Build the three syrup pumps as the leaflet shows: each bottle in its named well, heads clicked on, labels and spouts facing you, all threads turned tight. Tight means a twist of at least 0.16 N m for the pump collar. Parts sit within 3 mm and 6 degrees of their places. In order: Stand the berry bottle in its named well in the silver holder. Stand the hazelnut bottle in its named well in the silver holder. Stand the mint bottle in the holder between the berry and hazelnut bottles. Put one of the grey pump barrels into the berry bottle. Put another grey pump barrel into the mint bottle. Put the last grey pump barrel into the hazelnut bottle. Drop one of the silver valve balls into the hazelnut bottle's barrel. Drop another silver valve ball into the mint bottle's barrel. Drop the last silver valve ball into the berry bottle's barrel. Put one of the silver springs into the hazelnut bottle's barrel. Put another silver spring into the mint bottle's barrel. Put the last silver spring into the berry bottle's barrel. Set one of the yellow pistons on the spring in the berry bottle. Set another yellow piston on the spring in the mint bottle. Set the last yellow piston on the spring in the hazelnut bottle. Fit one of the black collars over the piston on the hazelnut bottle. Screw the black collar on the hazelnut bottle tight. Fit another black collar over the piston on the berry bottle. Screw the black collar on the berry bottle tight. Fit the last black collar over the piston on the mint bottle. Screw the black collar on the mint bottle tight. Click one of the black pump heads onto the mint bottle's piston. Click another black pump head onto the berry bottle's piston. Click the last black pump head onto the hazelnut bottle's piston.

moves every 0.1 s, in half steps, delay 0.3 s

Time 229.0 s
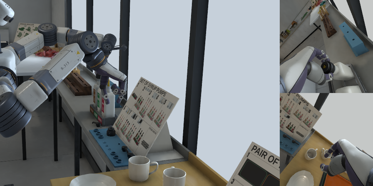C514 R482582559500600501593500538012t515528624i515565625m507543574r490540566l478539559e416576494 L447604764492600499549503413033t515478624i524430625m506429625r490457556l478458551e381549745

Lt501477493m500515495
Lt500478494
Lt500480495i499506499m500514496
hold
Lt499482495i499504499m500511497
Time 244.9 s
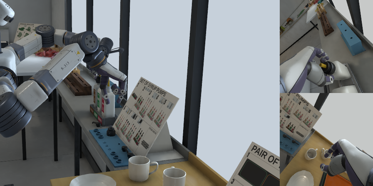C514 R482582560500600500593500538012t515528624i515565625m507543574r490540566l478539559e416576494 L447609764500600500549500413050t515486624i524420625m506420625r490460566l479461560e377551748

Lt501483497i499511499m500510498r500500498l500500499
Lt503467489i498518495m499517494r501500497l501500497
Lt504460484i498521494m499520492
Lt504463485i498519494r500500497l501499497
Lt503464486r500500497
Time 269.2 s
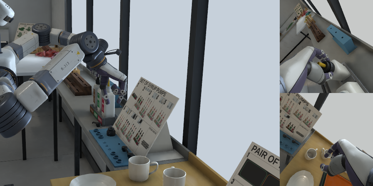C514 R482582559500600501593500538012t515528624i515565625m507543574r490540566l478539559e416576494 L447611764500600500525500403032t516475624i524429625m506428625r490459559l478460553e370550751

L500504500499582498500t501477494i499510498m500511497r500498499
L499502502499580498500t501476493i499511497m500512496e431526519
L499502502499582498500t501475492
L501502502499582498500
L501502502499582498500
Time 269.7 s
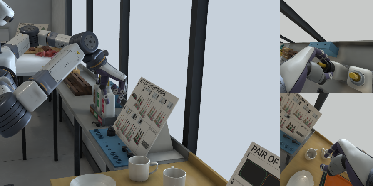C514 R482582559500600501593500538012t515528624i515565625m507543574r490540566l478539559e416576494 L447611764499600500452500412032t516476624i524429625m506428625r490458556l478458551e353554757

L501502502499582498500t501474492i498512497m500513496
L501502502499582498500e480518504
L501502502499580498500t502469489i498515496m500515494
L502502501499574498500t503461483i498520494m500520492
L502502501499566498500t504460482
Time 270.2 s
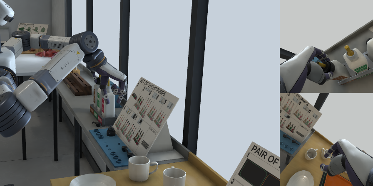C514 R482582559500600501593500538012t515528624i515565625m507543574r490540566l478539559e416576494 L447611764500600500410499457032t516476624i524429625m506428625r490457556l478458551e341561760

L502502501500564500500t504459482i498521494m499522492
L500502500502566499500m499522491
L502502499499564498500e541504498
L502502499499560498500
L502500499500554500500
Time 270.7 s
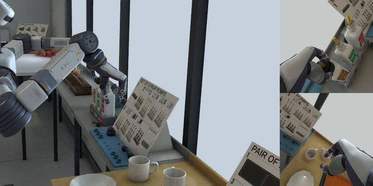C514 R482582560500600500593500538012t515528624i515565625m507543574r490540566l478539559e416576494 L447611764500600499402500517031t516475624i524429625m507428625r490457556l478458551e343564760

L501502498500550500500t498459482m500520492
L501502498500544500500
L499500498500538500500
L500500500500524500500
Lt495459481i497522493m499519492
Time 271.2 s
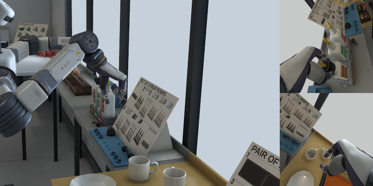C514 R482582560500600500593500538012t515528624i515565625m507543574r490540566l478539559e416576494 L447611764500600500422500562031t522475624i524429625m506430625r490457556l478458551e353566760

hold
Lt493459481
L501500498
hold
L501500498500504500500t492459481
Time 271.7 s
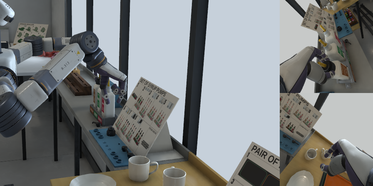C514 R482582560500600500593500538012t515528624i515565625m507543574r490540566l478539559e416576494 L447611764500600500436500577030t522475624i523428625m505430625r490457556l478458551e358566759

L501500498500508500500
L501500498500514500500
Lt491459481
hold
Lt489459481
hold
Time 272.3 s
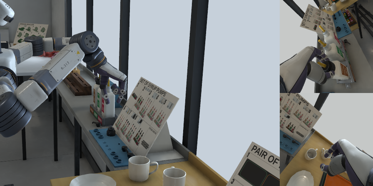C514 R482582560500600500593500538012t515528624i515565625m507543574r490540566l478539559e416576494 L447611764500600500439500579031t522475624i522428625m505430625r490457556l478458551e359566759

hold
Lt496479494i500511498m501510497
Lt501500500i500501500m500501500
Lt500502500i500498500m500498500
Lt498503500i500496500m500496500
Lt496511500i500489500m500489500r500501502l500501501
Lt493512500i501491500m501489500r500504504l501502505
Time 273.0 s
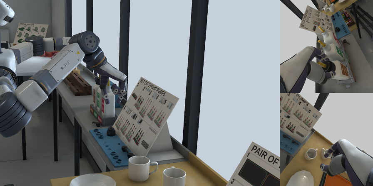C514 R482582560500600500593500538012t515528624i515565625m507543574r490540566l478539559e416576494 L447611764500600500440500580033t524477624i522428625m504430625r490457556l478458551e360567758

Lt494507500i501497500m501494500r500501505l500501503
Lt496501500m501499500r500501503l501501505
Lt498498500m501501500r500499504l501501504
hold
Lr499499503l500500502
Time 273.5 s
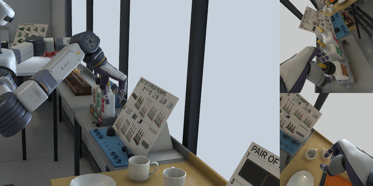C514 R482582560500600500593500538012t515528624i515565625m507543574r490540566l478539559e416576494 L447611764500600500441500581055t517489624i523418625m505418625r490459560l478460554e360567758

Lr500500502
Ll500500501
L500498500r500501501
L501488502r500501501
L501474502
L500454500e503476495
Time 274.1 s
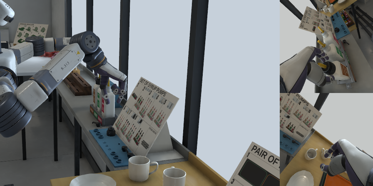C514 R482582560500600500593500538012t515528624i515565625m507543574r490540566l478539559e416576494 L447611764500600500441500581052t515487624i523419626m506419625r490459565l478461559e360567758

L499438498
L500424500
L498422501
L500426500
L500432500
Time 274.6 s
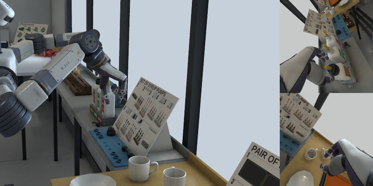C514 R482582560500600500593500538012t515528624i515565625m507543574r490540566l478539559e416576494 L447601764500600500441500581052t515487624i523419626m506419625r490460566l479461559e361563758

L500448500
L500464500e508480491
L500484500
hold
L500500500
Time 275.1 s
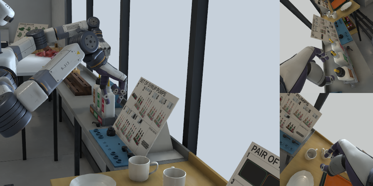C514 R482582560500600500593500538012t515528624i515565625m507543574r490540566l478539559e416576494 L447585764500600500441500581052t515487624i523419626m506419625r490460566l479461559e364557755

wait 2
L500500500 B500503500
B500511500
B500522500
B501535500
B501545500
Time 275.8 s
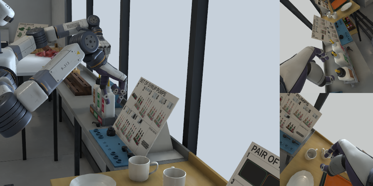C514 R482582560500600501593500538012t515528624i515565625m507543574r490540566l478539559e416576495 L447584764500600500441500581052t515487624i523419626m506419625r490460566l479461559e364555755

B500554500
B501561500
B501566499
B501568499
B501568500
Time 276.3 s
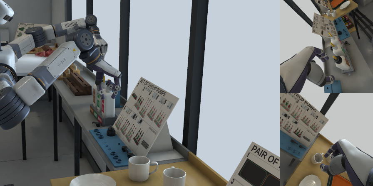C514 R475582577500600501593500538012t515528624i515565625m507543574r490540566l478539559e409576512 L440584782500600500441500581052t515487624i523419626m506419625r490460566l479461559e357555773

B500565500
B500560500
B501553500
B501544500
B500534500
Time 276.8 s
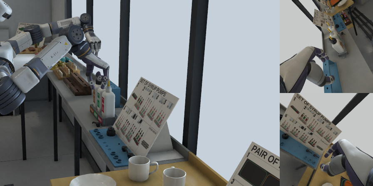C514 R462582610500600500593500538012t515528624i515565625m507543574r490540566l478539559e396576545 L427584815500600500441500581052t515487624i523419626m506419625r490460566l479461559e344555805

B500522500
B500511500
hold
hold
hold
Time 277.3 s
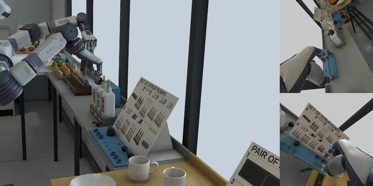C514 R454581631500600500593500538012t515528624i515565625m507543574r490540566l478539559e388576565 L419584835500600499441501581052t515487624i523419626m506419625r490460566l479461559e336555825

hold
hold
Ri500501500
Rt499493501i500509502m499501507
Rt499479502i502522503m498507527
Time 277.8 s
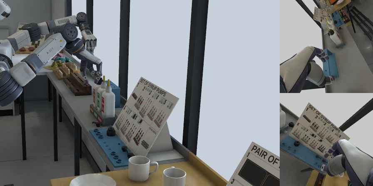C514 R454582630500600501593500538012t515528624i515565625m507543574r490540566l478539559e388576565 L419584835500600500441500581052t515487624i523419626m506419625r490460566l479461559e336555826

Rt500467500i505531500m498532545
Rt501468498i507527498m500553540
Ri506518496m500551521
Rm502532504
Rt500497499m501514499
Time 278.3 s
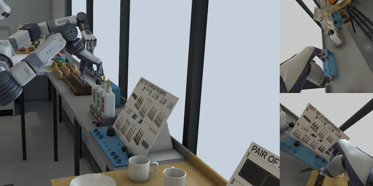C514 R454582630500600500593500538047t514508626i517588628m504552605r490540566l478539559e387576565 L419584835500600500441500581052t515487624i523419626m506419625r490460566l479461559e336555826

Ri501501500
Rm501502500
hold
hold
hold
